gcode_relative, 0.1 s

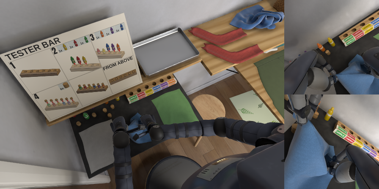R 457 69 23, 1 5 -100, 99 -16 0, 0, tips 11 48 121, 24 46 124, 6 61 124, -10 43 56, -22 42 51. L 479 177 122, -1 -14 -99, -100 7 0, 0, tips 16 -37 124, 17 -52 125, 7 -45 63, -10 -43 56, -22 -42 51. Base. Camera 200 219 1085, 38 -20 -90, -47 -88 0

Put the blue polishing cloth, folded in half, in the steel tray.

T1 G91 G1 X0.2 Y-1.9 Z4.1
